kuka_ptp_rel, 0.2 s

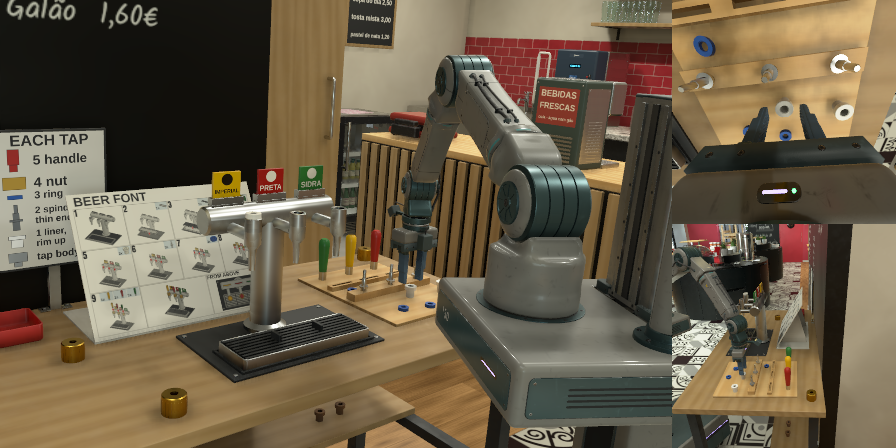R joints 85 59 -3 83 5 38 -31, 88 -589 60, 1 1 -100, -87 -50 -1, 44. Torso joints 565. Base. Camera 531 971 581, -15 -96 -24, -99 14 6

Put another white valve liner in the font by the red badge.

PTP_REL {A1 -0.03, A2 1.26, A3 0.02, A4 0.18, A5 -0.16, A6 -1.85, A7 -0.38}
